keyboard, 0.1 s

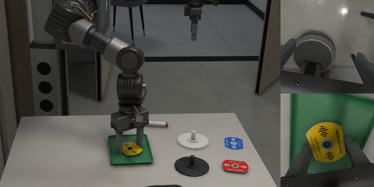R -17 764 1269, 1 100 0, -85 0 -53, 60. L 238 588 1909, 0 100 0, -8 0 -100, 110. Camera 781, 1 42 91, 100 -2 0

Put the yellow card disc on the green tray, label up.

R> z15
